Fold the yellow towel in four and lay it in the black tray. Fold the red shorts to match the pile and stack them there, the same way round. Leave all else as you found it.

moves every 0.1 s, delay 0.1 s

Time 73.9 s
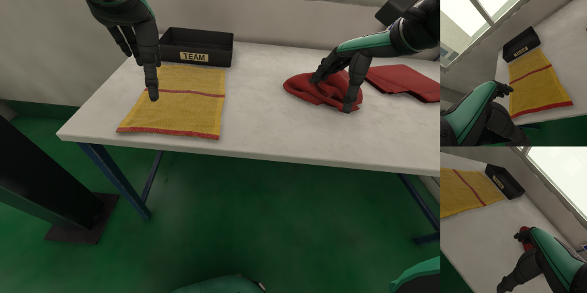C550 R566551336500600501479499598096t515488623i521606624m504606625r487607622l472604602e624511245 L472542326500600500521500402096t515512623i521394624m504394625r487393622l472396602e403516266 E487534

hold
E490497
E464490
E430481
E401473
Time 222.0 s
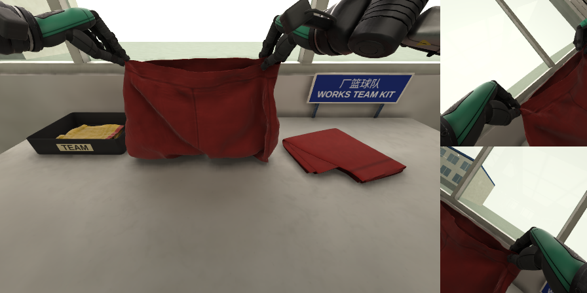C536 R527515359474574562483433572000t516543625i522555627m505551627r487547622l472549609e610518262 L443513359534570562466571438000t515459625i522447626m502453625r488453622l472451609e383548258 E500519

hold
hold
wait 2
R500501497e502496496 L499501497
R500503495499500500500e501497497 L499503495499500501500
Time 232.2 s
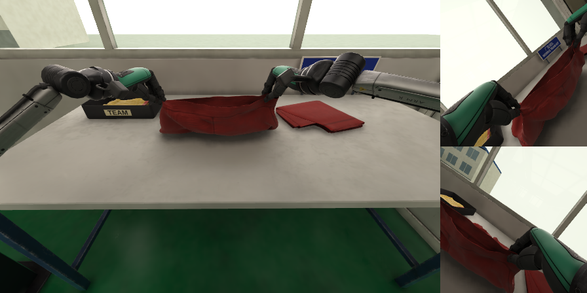C537 R537547379476583550479446581000t516543625i522555627m505551627r487547622l472549609e606525268 L454547375528581551461558429000t515458624i522447627m502453625r488453622l472451609e393558267 E500520

R500509484498500500500 L500508485
R500508484 L500508486499500501500
R500509485499500499500 L500509486498500501500
R500509485498499499500 L500509485
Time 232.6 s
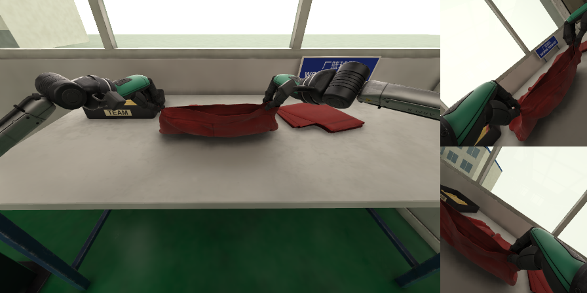C537 R537551373477585548479447582000t516543625i522555627m505551627r487547622l472549609e609527265 L454551370527582550460557428000t515458624i522447627m502453625r488453622l472451609e390559263 E500520

R500510485 L500509485
R500509485498500500500 L500508485499500500500
R500509485 L500509486498500501500
R500509485498500500500 L500509486
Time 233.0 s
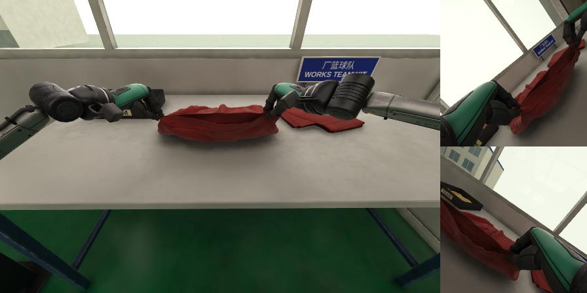C537 R537556367477586546478449583000t516543625i522555627m505551627r487547622l472549609e612529262 L454555364526583549460555427000t515458624i522447627m502453625r488453622l472451609e386559259 E500520

R500510485 L500509486
R500510485498500499500 L499508485499500500500
R500509485 L500509485498500500500
R500509485 L500509485498500501500
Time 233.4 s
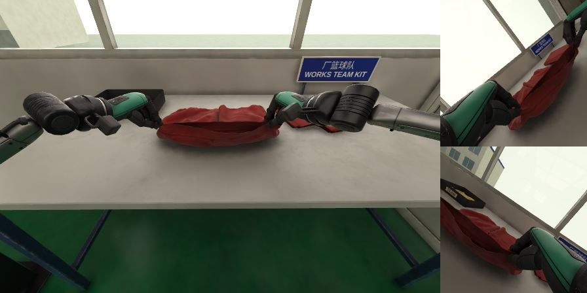C537 R537560361477587544478451584000t516543625i522555627m505551627r487547622l472549609e614530259 L454559358525584547460554426000t515458624i522447627m502453625r488453622l472451609e383559254 E500520

R500509485498500500500 L500510486
R500510486 L500510486499500501500
R500510486498500499500 L500510486498500501500
R500510485 L500509485
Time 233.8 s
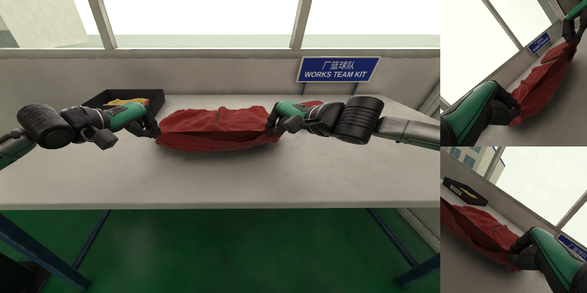C537 R537564355478588543478453585000t516543625i522555627m505551627r487547622l472549609e616532256 L454563352524585546459552425000t515458624i522447627m502453625r488453622l472451609e381559249 E500520

R501509486498500499500 L499509485
R500510486 L500510485498500500500
R500510486498500500500 L500510486498500501500
R500510486498500500500e504500493 L500510486498500501500
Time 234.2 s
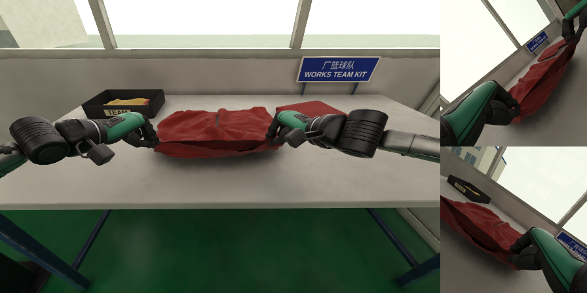C537 R537568350479589541478455586000t516543625i522555627m505551627r487547622l472549609e618533254 L454568346524587544459550424000t515458624i522447627m502453625r488453622l472451609e378557245 E500520

R500509486e504499493 L500510486
R500509486499500499500 L499510485499500501500
R501510486498500499500 L499511485498500501500
R500510486 L500510486
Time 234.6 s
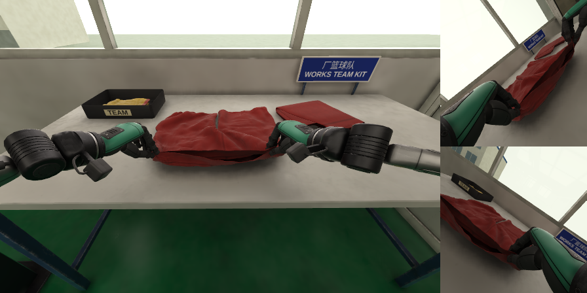C537 R537572344479589539478456587000t516543625i522555627m505551627r487547622l472549609e620534251 L454572341523588542458548423000t515458624i522447627m502453625r488453622l472451609e376555240 E500520

R500511487498500500500 L500511486498500501500
R500511486498500500500 L500511486
R500510486498500499500 L500510486
R500510486 L500510486499500500500
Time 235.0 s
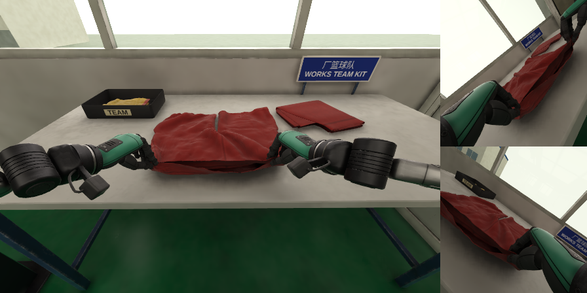C537 R537577338479590537477459588000t516543625i522555627m505551627r487547622l472549609e621535248 L454576335522589541458546422000t515458624i522447627m502453625r488453622l472451609e374552236 E500520

R501511487498500499500 L499511486498500501500
R501511487 L500511486498500501500
R500511486498500500500 L500511486498500501500
R500510487 L500510487
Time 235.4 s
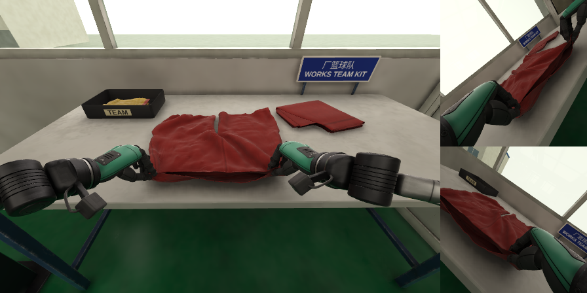C537 R537581333480591535477461589000t516543625i522555627m505551627r487547622l472549609e622537246 L454581330521590539457544421000t515458624i522447627m502453625r488453622l472451609e373549232 E500520

R500508489499500500500 L500509489
R500507492 L499507492499500501500
R500505494499500500500 L499505494
hold
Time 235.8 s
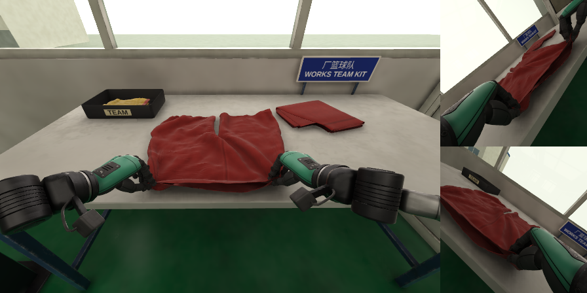C537 R537585329480592534477462589000t516543625i522555627m505551627r487547622l472549609e623538244 L454585325520590538457543421000t515458624i522447627m502453625r488453622l472451609e372546230 E500520

hold
hold
R501500499
R501500498t503530485i498480492m500491495r500503500l499503500 L499501499t503471485i497520491m502504497r499496500l499497501
R501500497t500507495i499498498m499507498r499514501l497513502 L498501498t501494496i499502498m501488502r499486501l497487502
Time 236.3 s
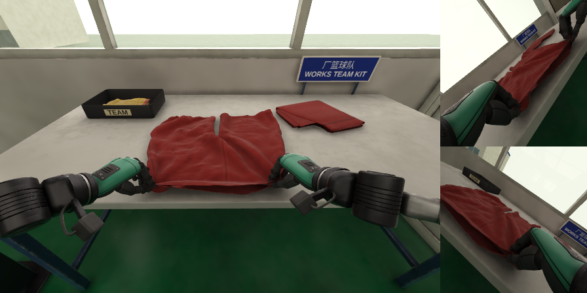C537 R537586328480592534477462590000t516543625i522555627m505551627r487548622l472549609e623538243 L454585324520591537457542421000t515458624i522447627m502453625r488453622l472451609e372545229 E500520

R501499496t499481500i500515500m499521499r499525501l499526501 L498501497t500520500i499484500m501476501r498473501l499475501
R501499496t500476500i503520499m500524499r500524500l501527500 L498500497t499528501i500477499m500477501r499473500l501474499
R500499496t500470500i502520499m500519500r501515499l502518498 L498500497t500530500i498476498m502483498r501482499
R500500496t500483499i501513498m500510499r501509499l502509498 L498500497t500515500i498484498m501489499r502492499l501491498
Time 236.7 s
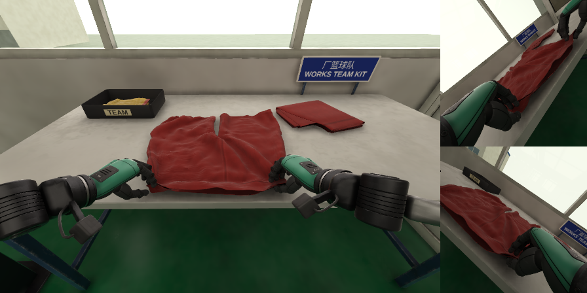C537 R537586326480592534477462590021t515531625i521566627m504568626r486569623l471572611e623538242 L453586324520591537457542421022t515471624i522435626m503433626r486430623l471429611e371544229 E500520

R500500496t500494499i500505499 L498500497t500504499i499495499l501496499
R501500496 Lt500499500i500500501
R501499496 L499500498
R501500496 L498500497i500502500
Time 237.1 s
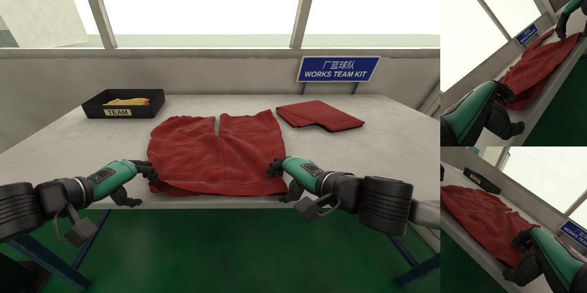C537 R537586325480592534477462590048t515515624i521578625m504578625r487578622l473580609e624538241 L452586323520591537457542420049t515485624i521421625m504422625r488422622l473420609e371541228 E500520

R501499495499500499500 L496499496499500500500i500501500
R502498493498500499500 L495497496
R503495490497500499500 L493493496498500501500
R504494489496500499500 L491491495497499501500
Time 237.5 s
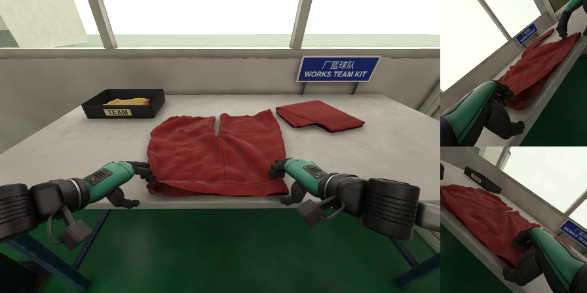C537 R538586323481593532477464590047t515515624i521578625m504578625r487578622l473580609e624538239 L451586321520591537457542420048t515485624i521422625m504422625r488422622l473420609e371538226 E500520

R504491492495500499500 L490489496496499502500
R504489495495501499500 L489487498495499502500
R504486499495502499500 L490484501495499502500
R504484500495503498500 L491483502494498502500
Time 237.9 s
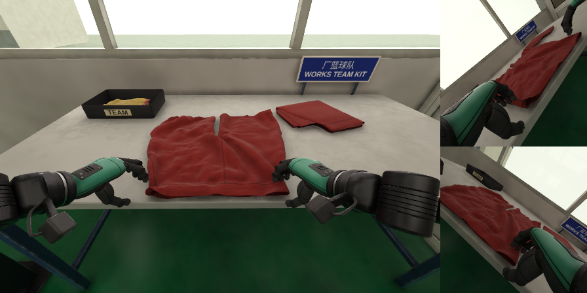C537 R540582319482595526477470593047t515515624i521578625m504578625r487578622l473580609e625536237 L447581320517594531456535417048t515485624i521422626m504422625r488422622l473420609e371530223 E500520

R504481501495503498500 L493482503494498502500
R503480501495503499500 L494481503494498501500
R502480502495503499500 L493481504494498501500
R502480502495503499500 L493481504493498502500
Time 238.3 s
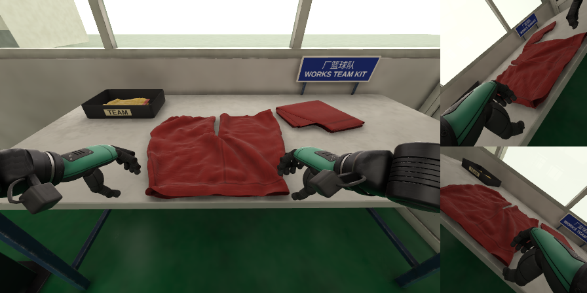C537 R541575319485597521480477595047t515515624i521578625m504578625r487578622l473580609e625535238 L444575320514596525458528414048t515485624i521422626m504422625r488422622l473420609e371531224 E500520

R501481502495503499500e496489509 L493482504494497502500
R500482502496503499500 L493483504495497501500
R500482503496504499500 L492483504495497501500e502517513
R500484503496504499500 L492484505495497501500e504519517
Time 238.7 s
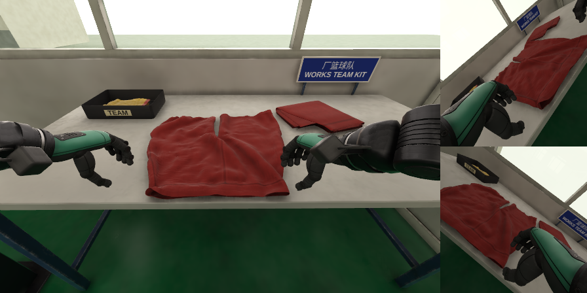C536 R542568320487598515484483597047t515515624i521578625m504578625r487578622l473580609e623531242 L441568322511598517461520410048t515485624i521422626m504422625r488422622l473420609e371539228 E500520

R500484504496504498500 L492484507496497502500
R500484505497503498500 L492485508496497502500
R500485505497504499500 L492486508496497501500
R500485505497504499500 L492485508496497501500
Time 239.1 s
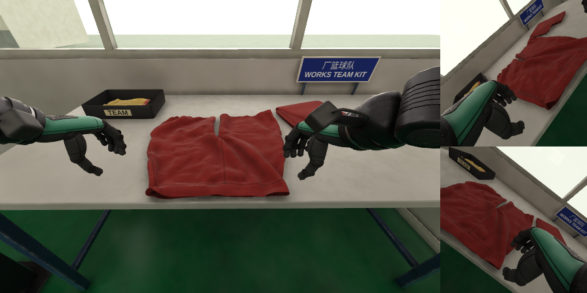C537 R542562321489599510489489599047t515515624i521578625m504578625r487578622l473580609e621528246 L437562324509599511464514408048t515485624i521422626m504422625r488422622l473420609e373546235 E500520

R500485506496504499500 L491485509496497501500
R499485507496503499500 L491485510495497502500
R499485508496503499500 L491486511495497502500
R500486508497504499500 L492486511496497502500
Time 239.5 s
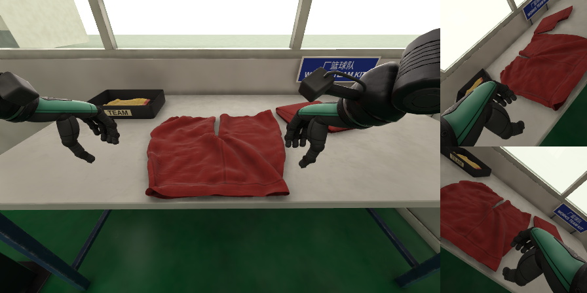C537 R542555324491599505495495600047t515515624i521578625m504578625r487578622l473580609e618524252 L433555328507600504469506405048t515485624i521422626m504422625r488422622l473420609e377551247 E500520

R500488507497504499500 L492487510497497501500
R500489506497503499500 L493488509497497501500
R500491505498502499500 L494492507497498501500
R500494504499501499500e496493503 L496494505
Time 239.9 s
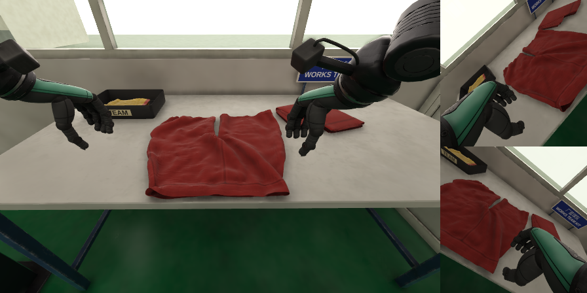C537 R542551326492600501499499600047t515515624i521578625m504578625r487578622l473580609e616522255 L430550332506600500472502404048t515485624i521422626m504422625r488422622l473420609e380551252 E500520

hold
L499498500500499500500
hold
hold
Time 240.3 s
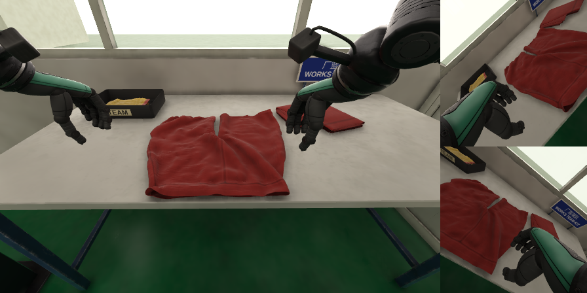C537 R542549327493600500500500600047t515515624i521578625m504578625r487578622l473580609e615520256 L429549333505600499473500404048t515485624i521422626m504422625r488422622l473420609e381550254 E500520

hold
hold
R500499500
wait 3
R500500500 B501501497
B503503490
B508507478
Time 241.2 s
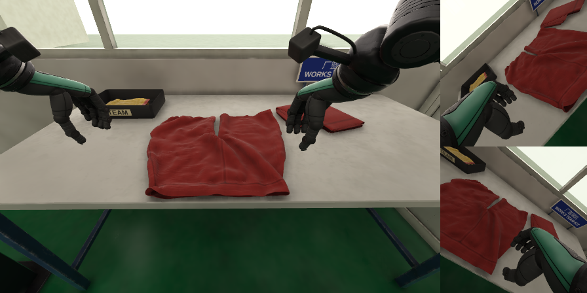C537 R542549327493600500500500600047t515515624i521578625m504578625r487578622l473580609e615520256 L429549333505600499474500403048t515485624i521422626m504422625r488422622l473420609e381550254 E500520

R500500501 B512511466
B516515454
B520518444
L500500500 B523521435
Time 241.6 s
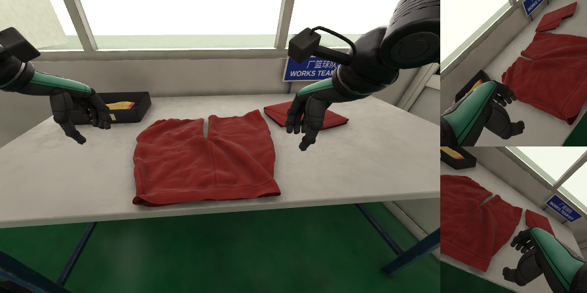C537 R542549327493600500500500600047t515515624i521578625m504578625r487578622l473580609e615520256 L429549333505600499474500403048t515485624i521422626m504422625r488422622l473420609e381550254 E500520

B526523428
B528524423
B530525419
B530525417
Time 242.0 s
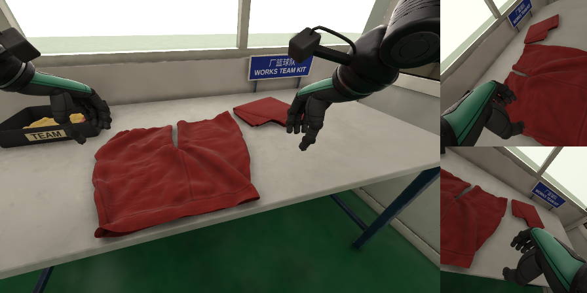C537 R542549327493600500500500600047t515515624i521578625m504578625r487578622l473580609e615520256 L429549333505600499474500404048t515485624i521422626m504422625r488422622l473420609e381550254 E500520

B530525416
B529525418
B528524421
B526523427
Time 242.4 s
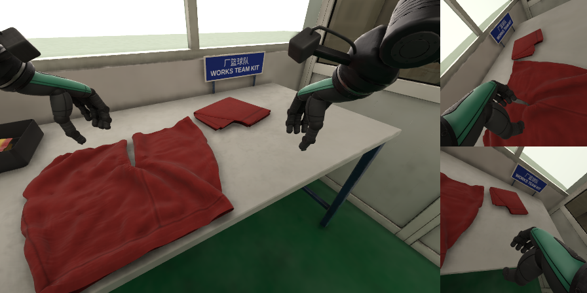C537 R542549327493600500500500600047t515515624i521578625m504578625r487578622l473580609e615520256 L429549333505600499474500404048t515485624i521422626m504422625r488422622l473420609e381550254 E500520

B524521434
B520518443
B517515452
B513511463
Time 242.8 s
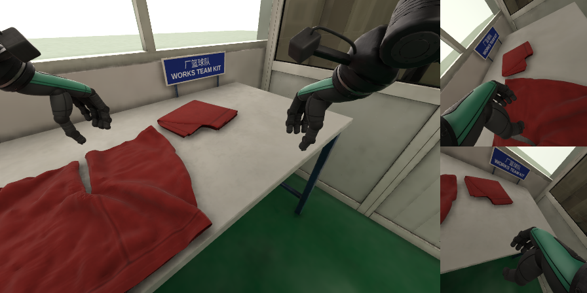C537 R542549327493600500500500600047t515515624i521578625m504578625r487578622l473580609e615520256 L429549333505600498474500404048t515485624i521422626m504422625r488422622l473420609e381550254 E500520

B509508475
B504504488
hold
hold
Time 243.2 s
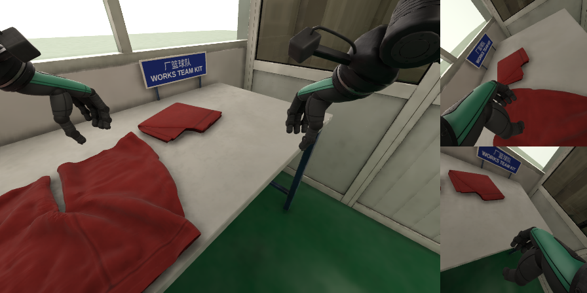C537 R542549327493600500500500600047t515515624i521578625m504578625r487578622l473580609e615520255 L429549333505600498474500404048t515485624i521422626m504422625r488422622l473420609e381550254 E500520

hold
hold
hold
hold
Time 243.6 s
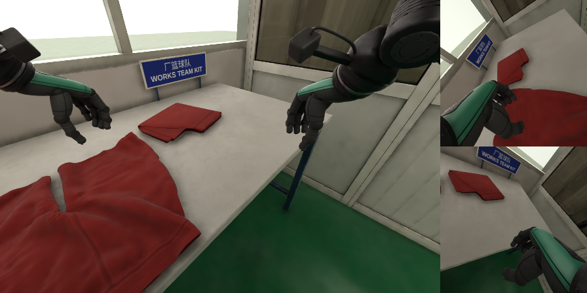C537 R542549327493600500500500600047t515515624i521578625m504578625r487578622l473580609e615520256 L429549333505600499474500404048t515485624i521422626m504422625r488422622l473420609e381550254 E500520

hold
E501501
E513506
E539516
E573529
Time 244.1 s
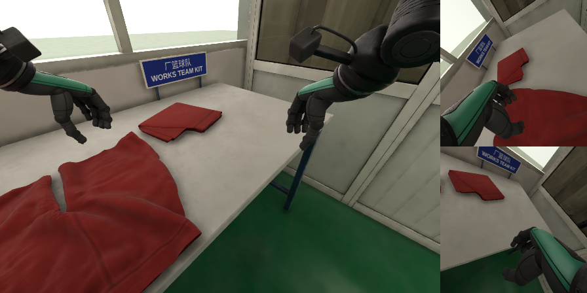C537 R542549327493600500501500600047t515515624i521578625m504578625r487578622l473580609e615520255 L430549333505600499473500404048t515485624i521422626m504422625r488422622l473420609e381550255 E500520

E600539
E610543
E597538
E566526
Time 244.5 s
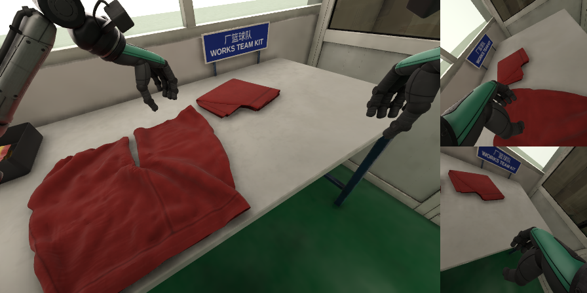C543 R573546309494600502533500594047t515515624i521578625m504578625r487578622l473580609e618517218 L468546351504600497444500417048t515485624i521422626m504422625r488422622l473420609e397548292 E520528

hold
hold
hold
hold
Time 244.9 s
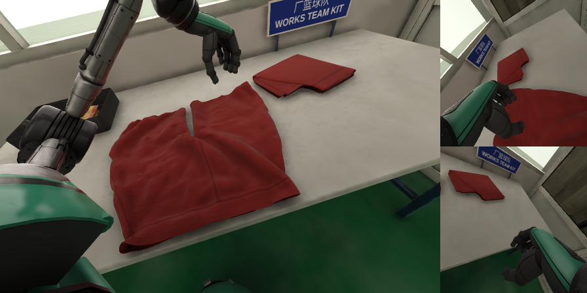C546 R589545292494600504553500585047t515515624i521578625m504578625r487578622l473580609e613516193 L496545356504600496427500432048t515485624i521422626m504422625r488422622l473420609e414546314 E533533

hold
hold
L495500500t500502500i500497500m500498500r500497500l500497500
L489500500t500505500i500495500m500495500r500494500l500495500
L481499501
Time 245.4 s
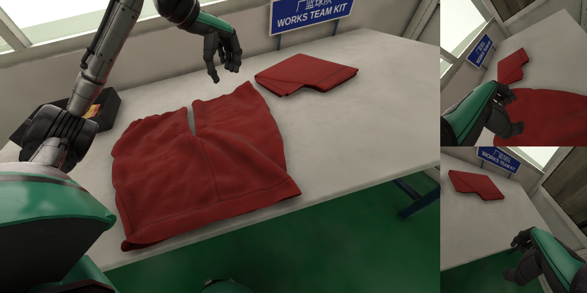C546 R589545292494600504553500585047t515515624i521578625m504578625r487578622l473580609e613516192 L495545356504600496427500432049t515485624i521421626m504421625r488421622l473418609e413546314 E533533

L475499501
L469500502500501500500
L465501503
L462501504
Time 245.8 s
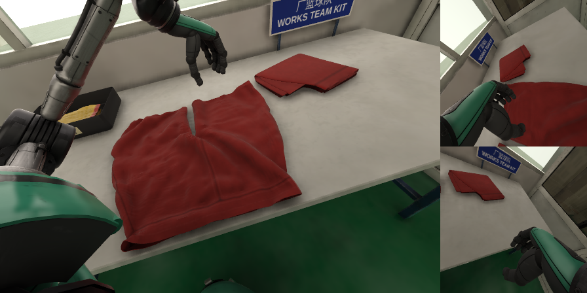C546 R589545292494600504553500585047t515515624i521578625m504578625r487578622l473580609e613516192 L485545357504600496426500433057t515489624i521417626m504417625r488416622l473415609e405544309 E533533

L462502504
L463502504
L464501505500501500500e473443460
L464500505e482452464
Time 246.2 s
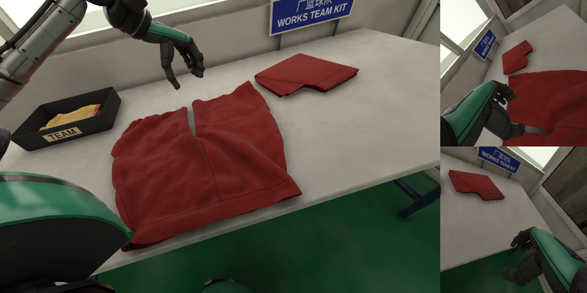C546 R589545292494600504553500585047t515515624i521578625m504578625r487578622l473580609e613516192 L470546358503600496426500433057t515489624i521417626m504417625r488416622l473415609e391531297 E533533

L463501506e488470471
L463501507
L464502507
L465503507
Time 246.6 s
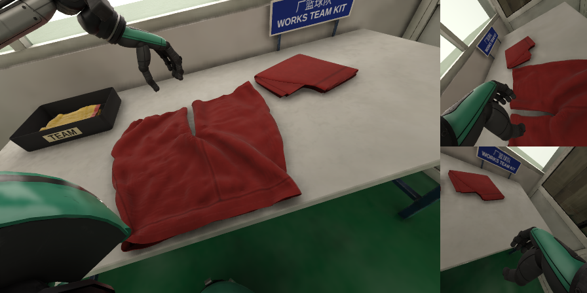C546 R589545292494600504553500585047t515515624i521578625m504578625r487578622l473580609e613516192 L456547361504600496425500434057t515489624i521417626m504417625r488416622l473415609e385517285 E533533

L465503507500501500500
L465503507
L465503507
L466503508500501501500
